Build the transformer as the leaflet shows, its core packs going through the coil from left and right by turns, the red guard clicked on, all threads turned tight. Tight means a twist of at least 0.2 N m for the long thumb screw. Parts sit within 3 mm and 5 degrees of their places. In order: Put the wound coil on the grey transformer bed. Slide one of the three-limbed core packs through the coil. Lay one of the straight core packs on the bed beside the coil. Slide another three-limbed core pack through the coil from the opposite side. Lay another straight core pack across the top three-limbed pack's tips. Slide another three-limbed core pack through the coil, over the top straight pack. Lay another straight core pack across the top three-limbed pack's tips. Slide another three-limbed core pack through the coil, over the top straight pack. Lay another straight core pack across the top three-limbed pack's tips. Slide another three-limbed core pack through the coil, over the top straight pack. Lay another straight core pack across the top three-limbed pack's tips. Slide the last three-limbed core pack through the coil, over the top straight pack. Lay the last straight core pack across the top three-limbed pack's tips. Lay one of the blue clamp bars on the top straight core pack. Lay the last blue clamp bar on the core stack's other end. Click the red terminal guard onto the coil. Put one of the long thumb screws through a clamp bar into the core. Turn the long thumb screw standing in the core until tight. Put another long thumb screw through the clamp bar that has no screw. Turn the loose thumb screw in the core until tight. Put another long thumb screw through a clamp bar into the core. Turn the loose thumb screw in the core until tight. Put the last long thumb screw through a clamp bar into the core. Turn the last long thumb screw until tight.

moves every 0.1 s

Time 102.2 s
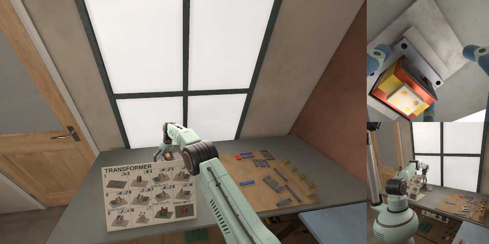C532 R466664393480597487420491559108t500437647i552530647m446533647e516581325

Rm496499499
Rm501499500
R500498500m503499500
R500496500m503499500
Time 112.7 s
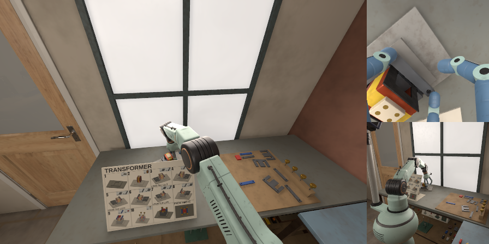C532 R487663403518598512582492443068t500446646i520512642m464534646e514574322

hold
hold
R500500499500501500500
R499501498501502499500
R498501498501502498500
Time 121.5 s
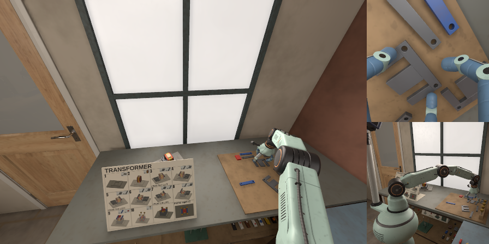C532 R639672408500598521587489548074t500446647i525515643m459531647e598584323

R500503500
hold
hold
R500496501
R498489501500500499500
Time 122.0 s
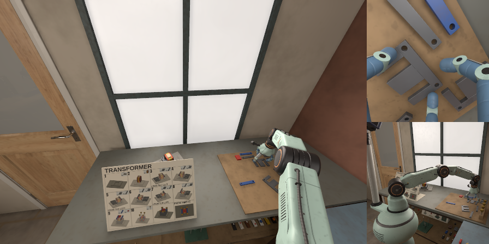C532 R639672408500598520587490548071t500446647i523513643m461532647e598584322

R492479501500501499500
R484475500500502500500
R472477501500504500500
R460483501499507500500
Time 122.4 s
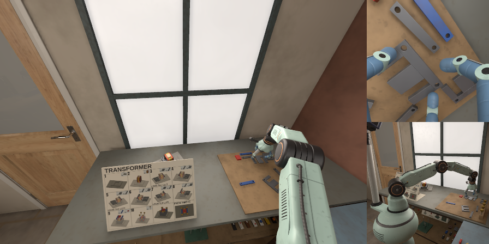C532 R632663408501598521589489545071t500446647i523513643m461532646e593574322

R450489501498509500500
R446494501498510500500
R444495502499511501500
R443495502499512501500
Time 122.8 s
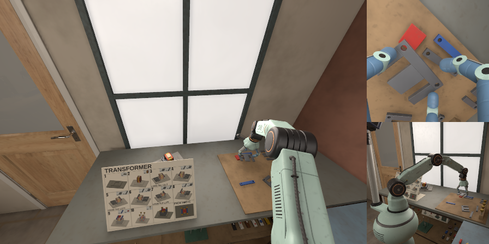C532 R608660408504598519595490531071t500445647i523513643m462532646e580561322

R445496501499513500500
R444496502499513500500
R444496502499513501500
R444496502499514501500
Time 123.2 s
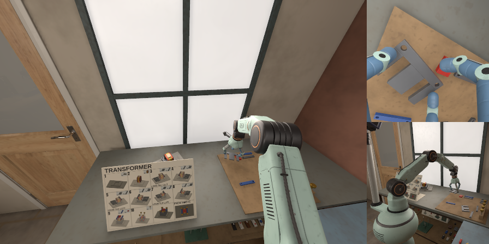C532 R584658409507598517599491511071t500445647i523513643m462532646e566556322

R444496502499514501500
R445496502499514500500
R445496502499515500500
R445496502500514500500
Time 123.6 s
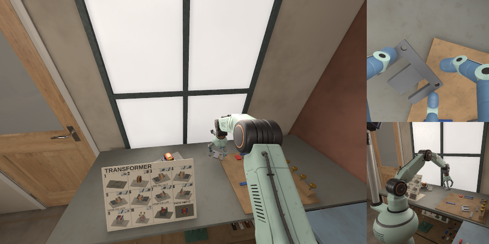C532 R562657409510598515599491492071t500445647i523513643m462532646e553555323

R444497502500514500500
R443496502500514500500
R444496502500513500500
R444496502501513500500
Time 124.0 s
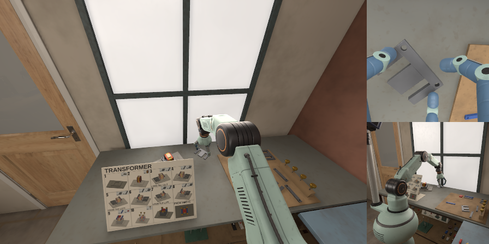C532 R534655409514598512594491469071t500445647i523513643m462532646e540559323

R444497502501512500500
R444497502500511500500
R447499501500510500500
R451502500501509500500
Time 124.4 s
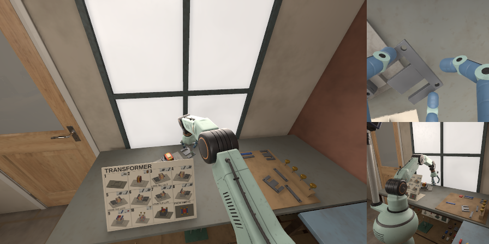C532 R509655410516598510587490452071t500445647i523513643m462532646e527568325

R459506498501507500500
R467511496500505500500
R478513496
R487512495
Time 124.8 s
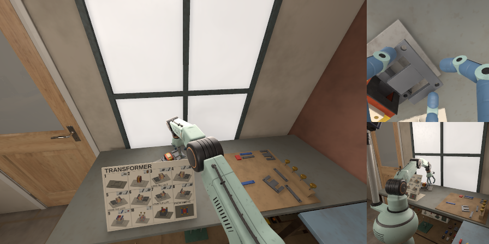C532 R495659408518598509583490446071t500445647i523513643m462532646e519577325

R494506497
R499501499501500501500
R500499500
hold
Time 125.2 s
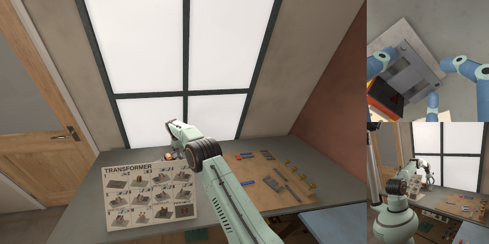C532 R493661407517598510583491445071t500445647i523513643m462532646e518577325

hold
R500500499499500501500
R499501497499501502500
R499502497
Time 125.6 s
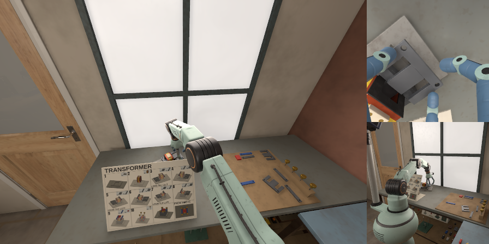C532 R493661406516598509583492445071t500445647i523513643m462532646e518576325

R499502497500501502500
R497501497
R496499497
R496498497
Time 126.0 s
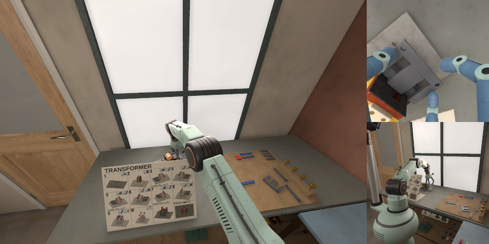C532 R492662405514599509583493444071t500445647i523513643m462532646e518575324

R495499497
R495499496
R495499496
R496499497
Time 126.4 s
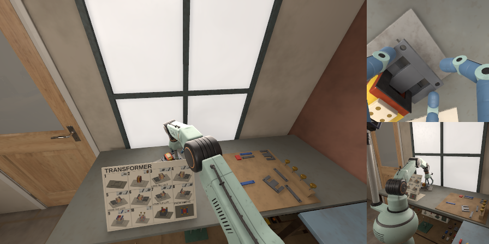C532 R489662404514599509583493444071t500445647i523513643m463532646e517574323

R496499497
R496499496
R496499496
R496499497
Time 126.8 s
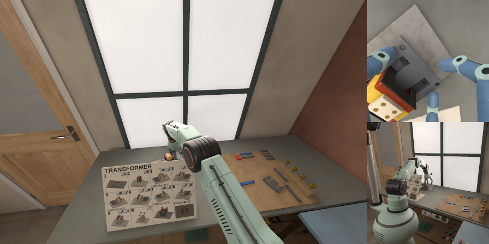C532 R488662403514599509583493444071t500444647i523513643m463532646e516574323

R496499497
R495499497
R495499497
R495499496
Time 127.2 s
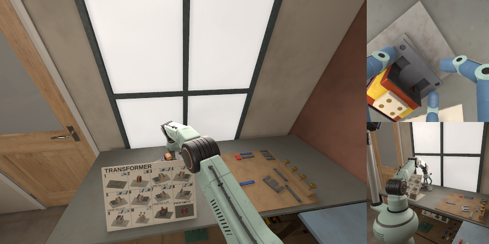C532 R486662402514599509583493444071t500444647i523513643m463532646e515574322

R495499496
R495499496
R501499500
hold
